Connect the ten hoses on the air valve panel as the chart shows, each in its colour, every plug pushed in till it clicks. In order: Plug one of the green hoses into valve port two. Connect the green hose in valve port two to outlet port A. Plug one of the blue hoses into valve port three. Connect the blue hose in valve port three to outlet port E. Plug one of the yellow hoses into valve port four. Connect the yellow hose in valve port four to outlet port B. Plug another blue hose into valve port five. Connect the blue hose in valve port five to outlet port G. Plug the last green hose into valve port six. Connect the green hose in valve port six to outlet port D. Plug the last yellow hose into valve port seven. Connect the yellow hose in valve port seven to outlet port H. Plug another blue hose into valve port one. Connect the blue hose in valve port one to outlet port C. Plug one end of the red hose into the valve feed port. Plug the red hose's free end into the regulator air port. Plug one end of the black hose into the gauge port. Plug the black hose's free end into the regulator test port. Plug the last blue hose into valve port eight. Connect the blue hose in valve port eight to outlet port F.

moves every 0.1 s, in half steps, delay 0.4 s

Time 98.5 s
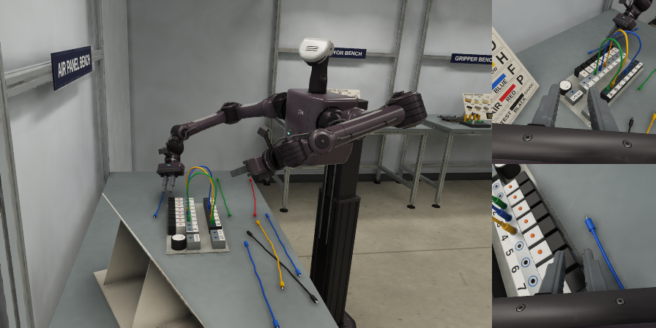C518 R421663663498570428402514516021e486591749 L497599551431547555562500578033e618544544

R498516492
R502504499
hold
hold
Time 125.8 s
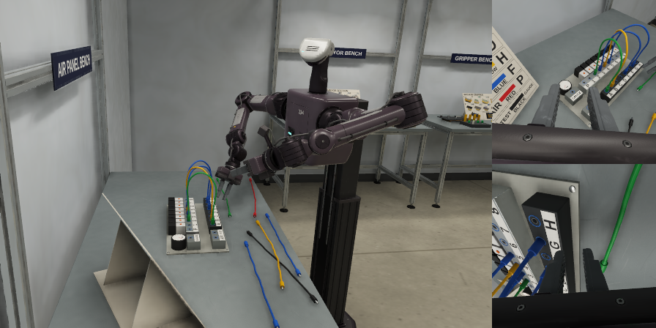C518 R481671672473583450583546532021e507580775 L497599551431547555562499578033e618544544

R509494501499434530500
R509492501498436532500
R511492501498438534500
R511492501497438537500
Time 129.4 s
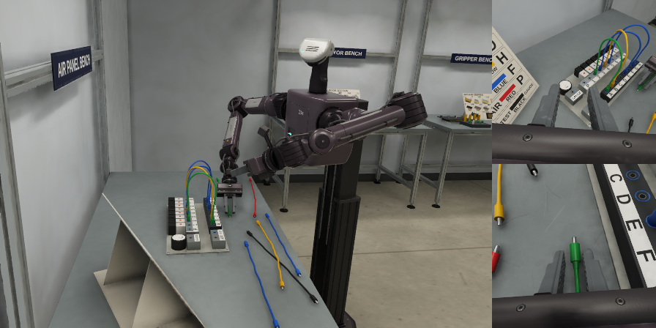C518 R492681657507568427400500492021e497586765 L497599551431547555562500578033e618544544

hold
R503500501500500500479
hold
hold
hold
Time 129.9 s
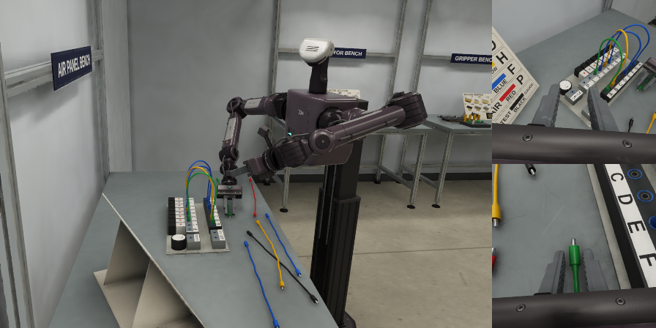C518 R492682656506569427400500492021e496586765 L497599551431547555562499578033e618544544

hold
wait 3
R502480512
R500464525499502498500
R493460544503512489500
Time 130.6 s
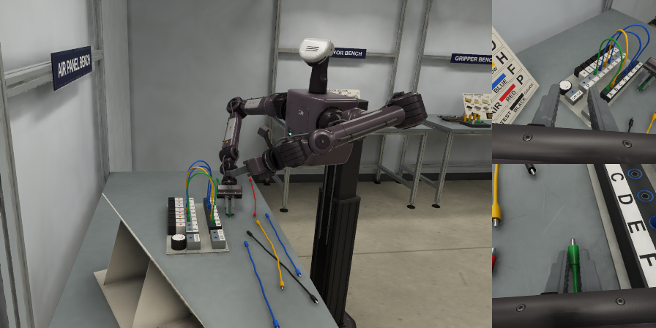C518 R492682656506569427400500492012e496586765 L497599551431547555562499578033e618544544

R486464563507522475500
R477470566509530463500
R469474560512536457500
R461476550515540453500
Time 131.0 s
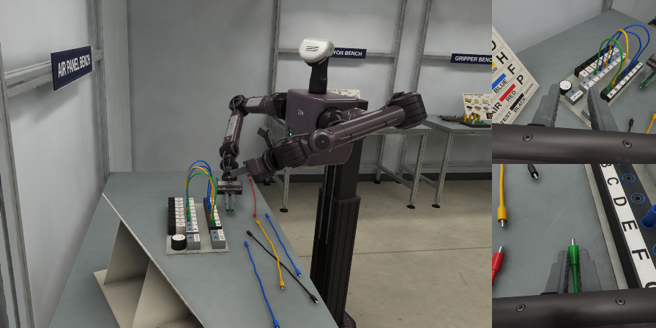C518 R491675663506569428400507498012e501582770 L497599551431547555562499578033e618544544

R458474540515540453500
R456472535515542453500
R455470529513542454500
R454466521513544456500
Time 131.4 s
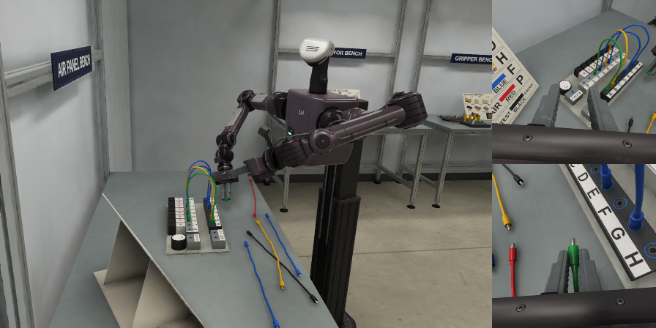C518 R485670675510573432409534524012e509577777 L497599551431547555562500578033e618544544

R454462514513544456500
R454460506512544457500
R454458500512546457500
R454454494510546459500e472490484
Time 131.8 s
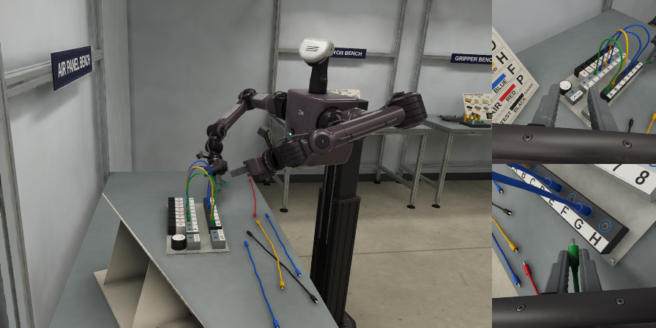C518 R474664681514575436439558554012e509576777 L497599551431547555562500578033e618544544

R456452487508546460500
R458452480508548458500
R461454470508546458500
R462462458506542465500
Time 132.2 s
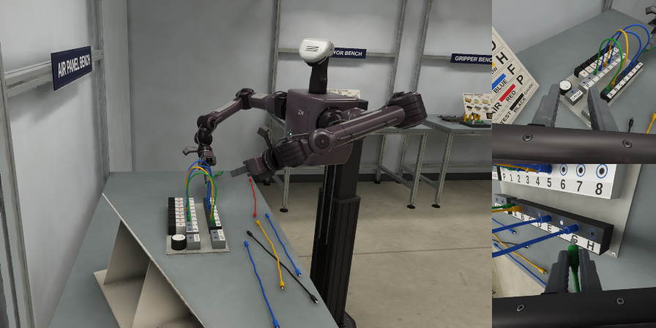C518 R462653680517575437488565575012e505575774 L497599551431547555562500578033e618544544

R465474450505538469500
R477490453504536472500
R485502459504536474500
R489514464506538473500
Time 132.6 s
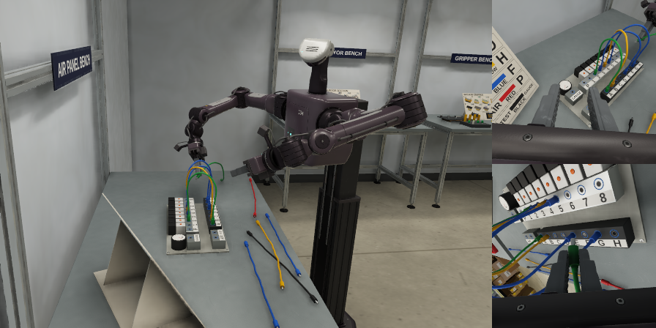C518 R454645674518574435528560575012e498574768 L497599551431547555562500578033e618544544

R492518467506540471500
R491524471506540471500
R492530473506540471500
R493536477505540469500
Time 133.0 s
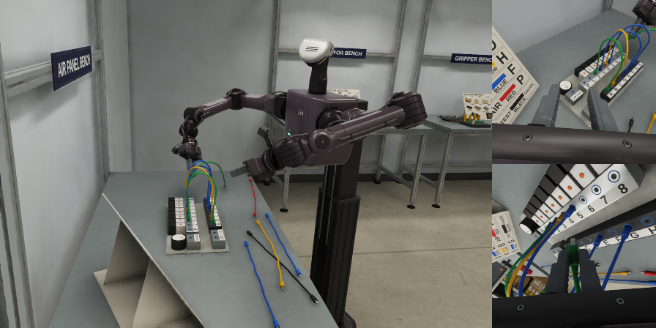C518 R450645664515573433560547565012e493575763 L497599551431547555562500578033e618544544

R495538483506540471500
R498540488504540472500e491518486
R498540492502538474500
R499536496502530479500
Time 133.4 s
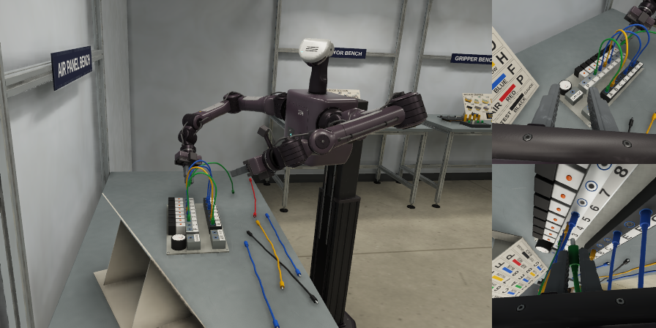C518 R447652658511573432586527543012e490580759 L497599551431547555562499578033e618544545

R501530497501524483500
R502520499502516487500
R501512502501510491500
R501506502
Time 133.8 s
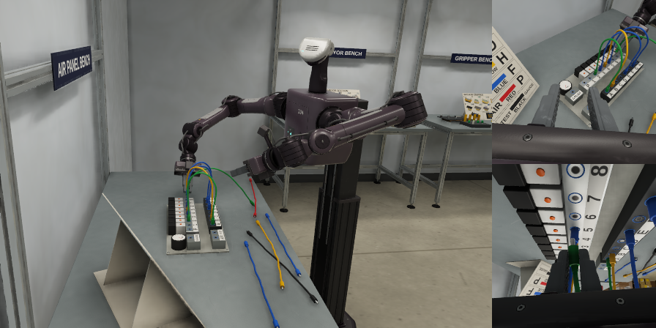C518 R446661655507573432598507518012e489584757 L497599551431547555562500578033e618544544

R503502501500502500500
hold
R501498504
hold
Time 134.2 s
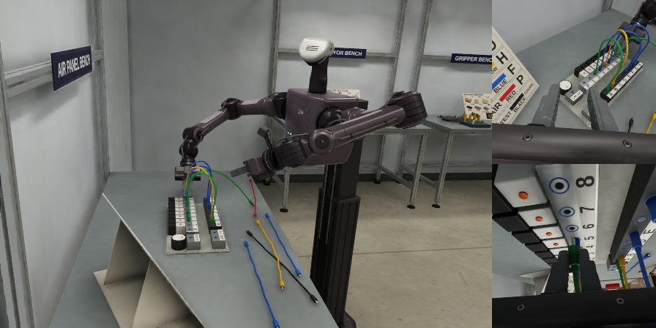C518 R446664655506573432600500509012e489586756 L497599551431547555562499578033e618544544

hold
hold
hold
hold
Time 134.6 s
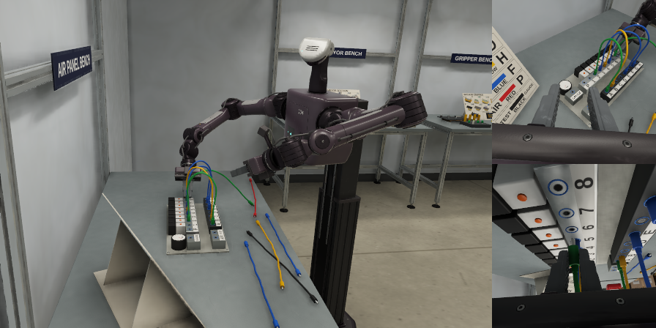C518 R446664655506573432600500509012e489586757 L497599551431547555562499578033e618544544

hold
hold
hold
hold
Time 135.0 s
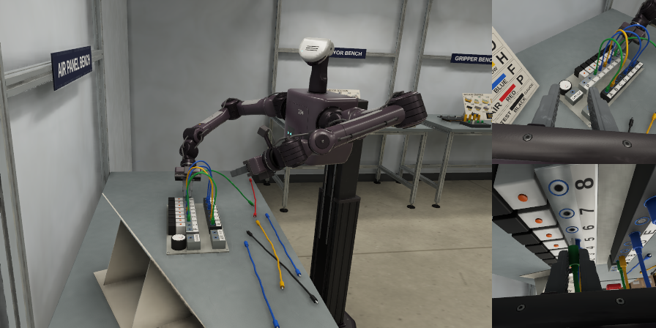C518 R446664655506573432600500509012e489586757 L497599551431547555562499578033e618544544

hold
hold
hold
hold
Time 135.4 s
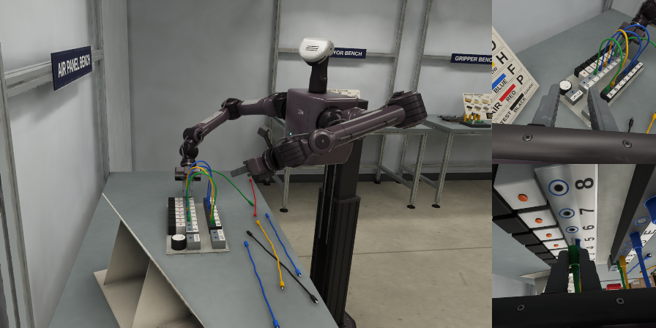C518 R446664655506573432600500509012e489586757 L497599551431547555562499578033e618544544

hold
hold
hold
hold
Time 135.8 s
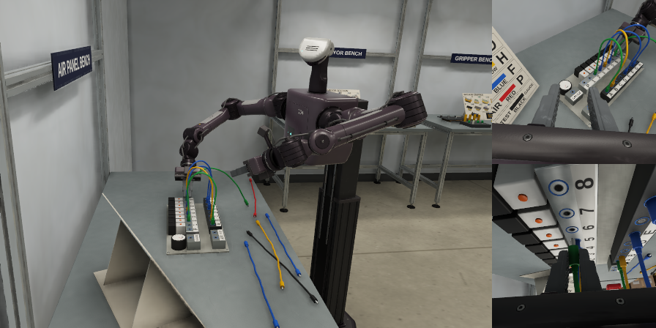C518 R446664655506573432600500509012e489586757 L497599551431547555562499578033e618544544

hold
hold
hold
R503502501
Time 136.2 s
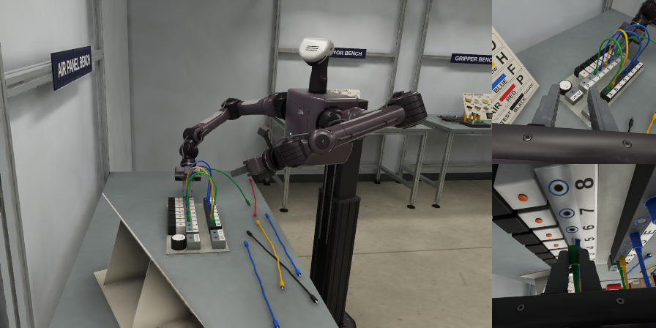C518 R446664655506573432600500509012e489586757 L497599551431547555562499578033e618544544

R502506499499500498500
R502508499
R502510499499498498500
R503510501
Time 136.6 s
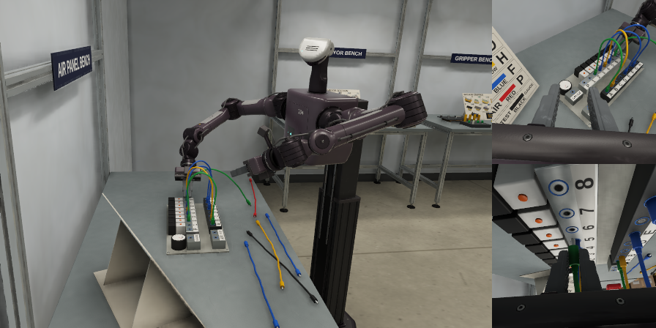C518 R446664655506573432600500509012e489586757 L497599551431547555562499578033e618544544

R501508502
R501508502
R503508501
R503508501
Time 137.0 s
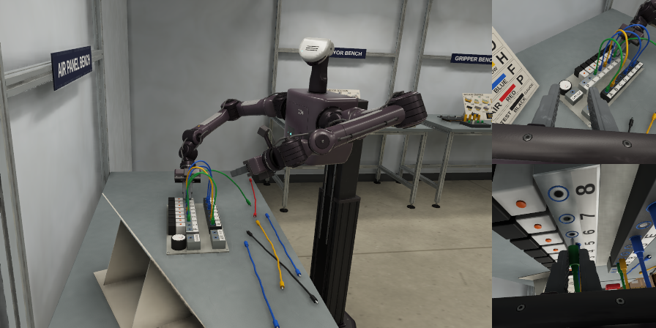C518 R446667655508572431600499510012e489587755 L497599551431547555562499578033e618544544

R503510501
R503512501
R503512501
R503514501
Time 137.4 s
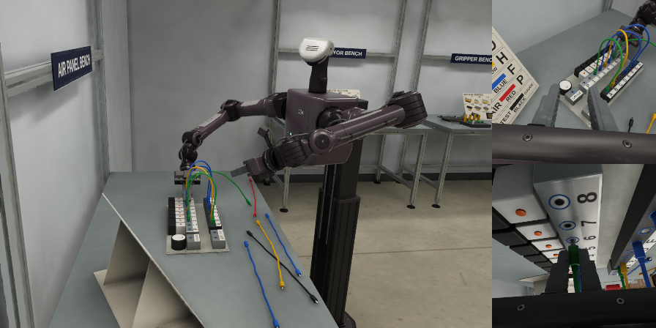C518 R446669655507572431600499510012e488588755 L497599551431547555562500578033e618544544

R503518501
R503520501
R503520501
R503520501
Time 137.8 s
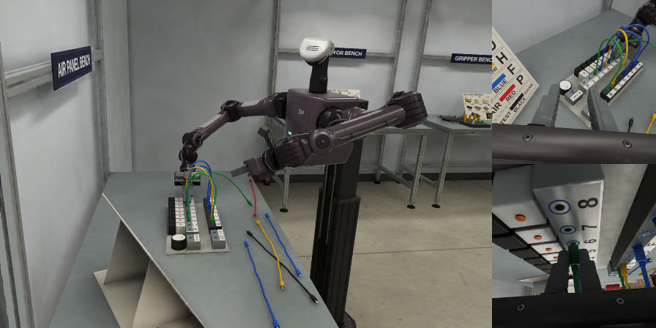C518 R446670655507572431600499510012e488588754 L497599551431547555562500578033e618544544

R503524501
R503522501
R503516501
R503512501
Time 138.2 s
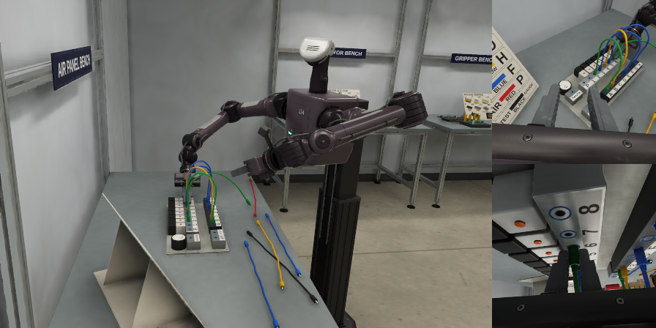C518 R446671655507571430599499510012e488589754 L497599551431547555562500578033e617544544

R503506501
hold
hold
hold
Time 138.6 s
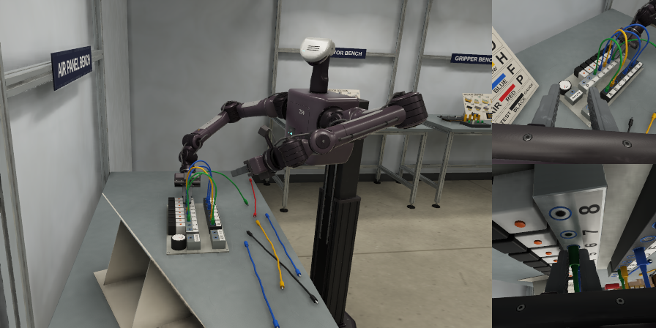C518 R446671655508571430599499510012e488589754 L497599551431547555562500578033e617544544

hold
hold
hold
hold
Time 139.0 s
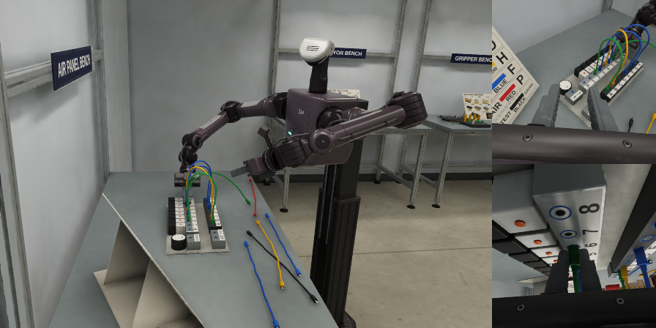C518 R446671655508572431600499510012e488589754 L497599551431547555562500578033e618544544

hold
hold
hold
hold
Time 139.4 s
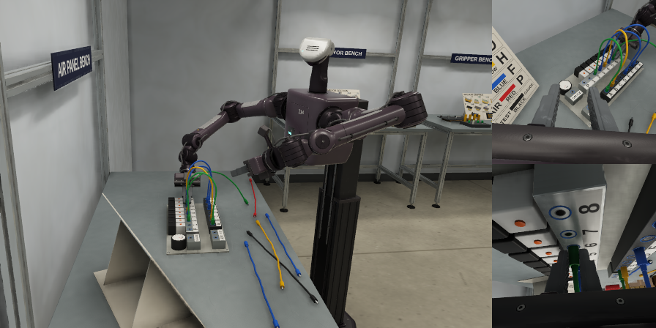C518 R446671655508572431600499510012e488589754 L497599551431547555562500578033e618544544

hold
hold
hold
hold
